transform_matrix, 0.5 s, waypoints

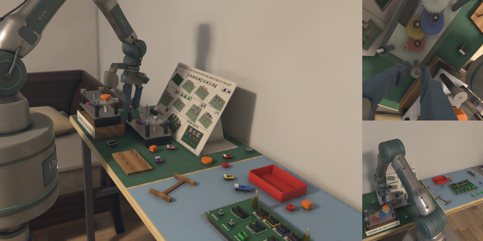R 387 358 902, -11 -9 -99, -72 -68 14, 30. Base. Camera 467 -1031 1363, 10 93 -35, 99 -9 5
matrix: 0.688 -0.717 -0.112 0.387 -0.726 -0.682 -0.090 0.358 -0.011 0.143 -0.990 0.902; gripper: 0.030
base: 0.000 0.000 0.000

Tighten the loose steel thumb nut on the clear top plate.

matrix: 0.955 0.294 0.036 0.401 0.296 -0.945 -0.139 0.354 -0.007 0.143 -0.990 0.903
